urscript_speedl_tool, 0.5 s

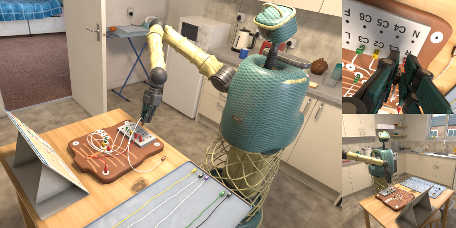R -45 682 1062, -18 96 -21, 74 -1 -68, 11. Base. Camera 846, 6 51 86, 99 -12 0

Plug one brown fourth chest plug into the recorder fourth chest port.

speedl(in_tool([0.024, -0.021, 0.018, 0.01, -0.01, 0.00]), a=5)
rq_move(254)
set_base([0.000, 0.000, 0.000])
